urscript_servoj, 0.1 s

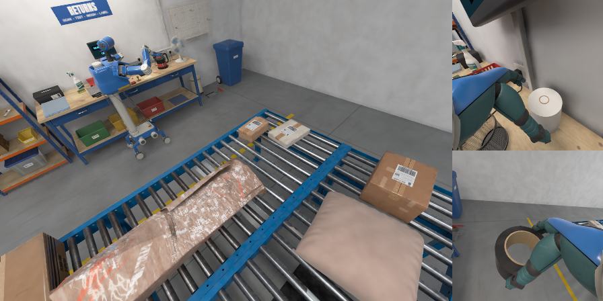R joints 61 74 -28 122 63 -99 102, 561 -244 1247, 29 31 -91, 74 -68 0, 96, tips 15 -14 121, 21 111 120, 4 107 125. L joints 3 83 -3 55 -146 87 -46, 300 898 1042, 15 50 -86, 90 -42 -8, 96, tips 15 20 119, 21 -113 120, 4 -114 121. Torso joints 675. Base. Camera -465 -2773 2012, 43 58 -69, 74 -67 -10
servoj([1.0597, 1.2972, -0.4815, 2.1311, 1.0978, -1.7240, 1.7763]) # right
rq_move(0) # right
set_thumb([0.015, -0.014, 0.121]) # right
set_index([0.021, 0.111, 0.120]) # right
set_middle([0.004, 0.107, 0.125]) # right
servoj([0.0559, 1.4551, -0.0555, 0.9513, -2.5501, 1.5139, -0.8039]) # left
rq_move(0) # left
set_thumb([0.015, 0.020, 0.119]) # left
set_index([0.021, -0.113, 0.120]) # left
set_middle([0.004, -0.114, 0.121]) # left
set_torso([0.675])
set_base([0.000, 0.000, 0.0000])

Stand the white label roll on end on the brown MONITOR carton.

servoj([1.0651, 1.2953, -0.4816, 2.1292, 1.0995, -1.7283, 1.7756]) # right
rq_move(6) # right
set_thumb([0.015, 0.000, 0.124]) # right
set_index([0.021, 0.098, 0.124]) # right
set_middle([0.004, 0.095, 0.126]) # right
servoj([0.1869, 1.4501, -0.2144, 0.8033, -2.5279, 1.3969, -0.8417]) # left
set_thumb([0.015, 0.019, 0.119]) # left
set_middle([0.005, -0.113, 0.121]) # left
set_base([0.000, 0.000, 0.0001])
